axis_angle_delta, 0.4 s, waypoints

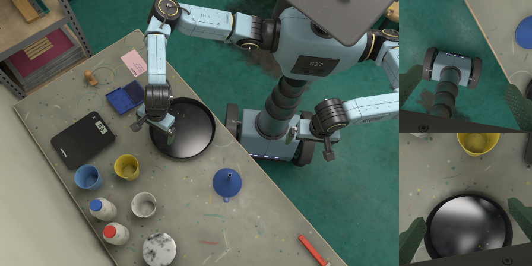R 410 -533 219, 16 -12 -98, -41 -91 4, 110. L 420 -40 303, 0 0 -100, 0 -100 0, 110. Camera 811 -337 1298, -36 -4 -93, -12 99 0

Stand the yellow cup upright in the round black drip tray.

right position: 9.0 -10.5 -9.3; rotation: -0.21 -0.42 -0.88 24.8
left position: 0.0 0.0 0.0
